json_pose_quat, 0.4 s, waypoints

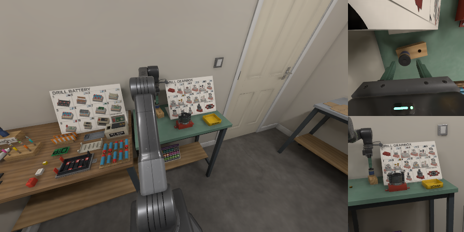R 753 -97 973, 0 0 -100, -100 -5 0, 56. Base. Camera -82 -23 1427, 78 -21 -59, -26 -97 0
{"arm": {"position": [0.753, -0.097, 0.973], "rotation": [0.001, -0.724, 0.690, 0.002], "gripper": 0.056}, "base": [0.000, 0.000, 0.000]}

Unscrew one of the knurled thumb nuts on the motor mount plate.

{"arm": {"position": [0.676, -0.098, 1.000], "rotation": [0.001, -0.559, 0.829, 0.002], "gripper": 0.033}}
